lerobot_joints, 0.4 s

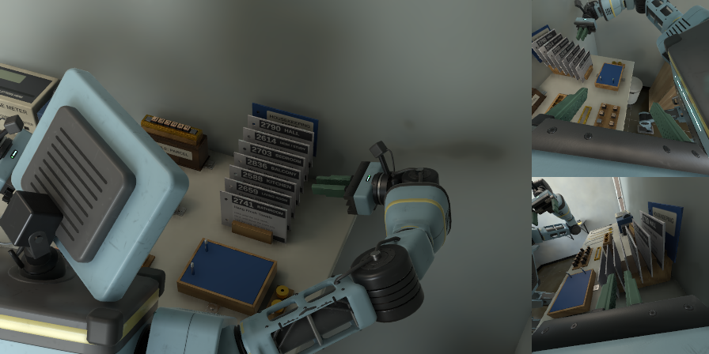R joints -20 122 30 69 13 78 -102, 583 -377 141, 17 94 -30, 98 -20 -6, 15. L joints 104 34 -27 129 -72 83 -7, 366 61 255, -1 -84 -55, -98 11 -14, 110. Torso joints 284. Base. Camera -530 -492 1295, 69 14 -71, 20 -98 0
{"right_j1.pos": -20.0, "right_j2.pos": 121.8, "right_j3.pos": 30.4, "right_j4.pos": 68.7, "right_j5.pos": 13.4, "right_j6.pos": 78.4, "right_j7.pos": -102.5, "right_grip.pos": 14, "left_j1.pos": 104.4, "left_j2.pos": 33.6, "left_j3.pos": -26.5, "left_j4.pos": 128.8, "left_j5.pos": -71.5, "left_j6.pos": 83.3, "left_j7.pos": -6.6, "left_grip.pos": 100, "t1.pos": 284.1, "forward.pos": 0.0, "left.pos": 0.0, "turn_left.pos": 0.0}

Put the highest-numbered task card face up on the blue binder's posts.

{"right_j1.pos": -26.6, "right_j2.pos": 123.7, "right_j3.pos": 33.6, "right_j4.pos": 64.4, "right_j5.pos": 17.3, "right_j6.pos": 80.9, "right_j7.pos": -107.9, "right_grip.pos": 14, "left_j1.pos": 104.2, "left_j2.pos": 33.7, "left_j3.pos": -26.5, "left_j4.pos": 128.9, "left_j5.pos": -71.6, "left_j6.pos": 83.3, "left_j7.pos": -6.8, "left_grip.pos": 100, "t1.pos": 284.7, "forward.pos": 0.0, "left.pos": 0.0, "turn_left.pos": 0.0}
